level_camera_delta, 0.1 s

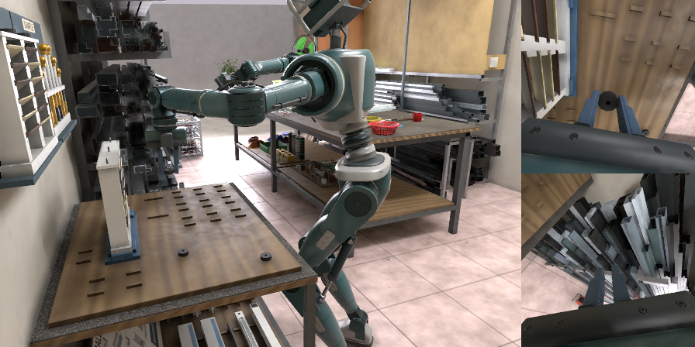R -214 178 1592, -81 57 15, -56 -82 11, 13. L -276 310 1056, -2 100 0, 97 2 25, 29. Base. Camera 532, -1 30 95, 100 3 0

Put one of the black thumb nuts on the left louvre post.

R500500500 L476443468500477499494 B500500500
